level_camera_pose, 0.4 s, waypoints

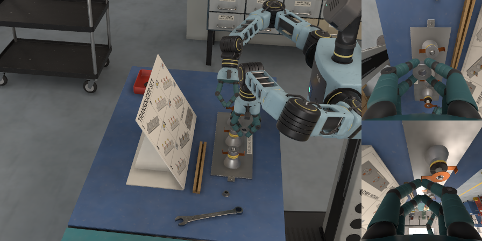R 189 1064 1616, -7 82 -57, 99 0 -12, 0, tips 19 -6 130, 19 6 131, -19 5 130, -19 -6 130. L 231 1027 1401, 0 100 0, -99 0 13, 8, tips 20 12 129, 19 -12 129, -19 -15 130, -19 15 130. Base. Camera 1164, 1 58 82, 100 -2 0
R547766654493582443599500488000t500500500i500500500m500500500r500500500 L558757600500600500401500513008t500500500i500500500m500500500r500500500 B500500500

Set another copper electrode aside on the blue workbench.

R550757662493582443599500488000t500510495i500483490m500483491r500517491 L558757600500600500401500513000t499493497i500511495m500513495r500487495
